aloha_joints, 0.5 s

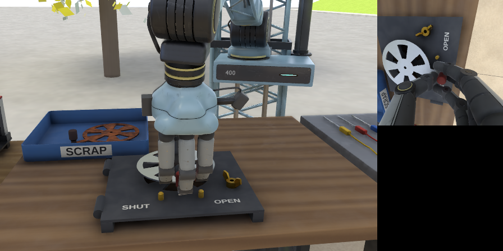R joints 5 63 5 43 -8 83 -20, 931 -72 84, -17 -6 -98, 93 32 -18, 17, tips 0 -16 175, 30 -7 172, 0 24 179, -30 -7 172. Torso joints 474. Base. Camera 1480 49 372, -93 -18 -33, -20 98 0
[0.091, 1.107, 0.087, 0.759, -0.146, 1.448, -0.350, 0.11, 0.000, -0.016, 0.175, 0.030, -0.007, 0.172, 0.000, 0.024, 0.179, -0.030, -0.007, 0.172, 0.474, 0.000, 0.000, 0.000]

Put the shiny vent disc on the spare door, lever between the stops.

[0.088, 1.133, 0.084, 0.756, -0.148, 1.436, -0.347, 0.01, 0.000, 0.004, 0.166, 0.030, -0.006, 0.172, 0.000, -0.004, 0.169, -0.030, -0.006, 0.172, 0.474, 0.000, 0.000, 0.000]
